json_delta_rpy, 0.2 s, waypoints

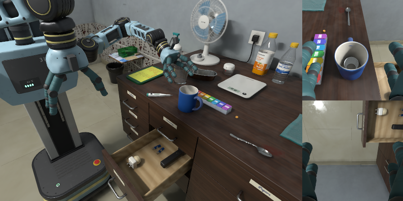R 505 36 977, 0 0 -100, 0 100 0, 112, tips 19 -66 131, 19 66 131, -19 66 131, -19 -66 131. L 496 461 912, 87 -6 -49, -6 -100 2, 104, tips 19 60 131, 19 -60 131, -19 -60 131, -19 60 131. Camera 921 -56 1222, -64 53 -56, 63 77 0

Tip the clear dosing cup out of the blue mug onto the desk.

{"right": {"position": {"x": -0.2, "y": -0.1, "z": 0.0}, "rotation": {"roll": 0.1, "pitch": 0.0, "yaw": 0.0}}, "left": {"position": {"x": 12.6, "y": 1.7, "z": -4.8}, "rotation": {"roll": 0.7, "pitch": -2.3, "yaw": -0.5}, "index": {"index_x": 0.0, "index_y": -0.3, "index_z": -0.1}, "middle": {"middle_x": 0.0, "middle_y": -0.3, "middle_z": -0.1}, "ring": {"ring_x": 0.0, "ring_y": 0.3, "ring_z": -0.1}}}
